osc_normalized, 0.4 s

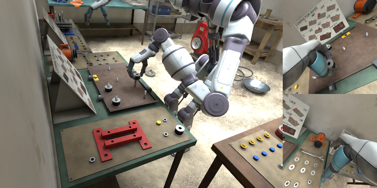R 626 -466 258, 0 0 -100, 99 -15 0, 119, tips 21 -14 152, 30 130 154, 6 130 155. L 531 33 96, 0 0 -100, -100 0 0, 33, tips 22 -31 153, 34 -84 154, 9 -85 154. Base. Camera 979 856 608, -42 -70 -57, -89 44 12

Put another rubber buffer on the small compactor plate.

[0.000, 0.000, 0.000, 0.000, 0.000, 0.000, -1.00, 0.000, 0.000, 0.000, 0.000, 0.000, 0.000, 0.000, 0.000, 0.000, -0.001, -0.036, -0.019, 0.000, 0.000, 0.000, 0.69, 0.000, 0.000, 0.000, 0.000, 0.000, 0.000, 0.000, 0.000, 0.000, 0.000, 0.000, 0.000]
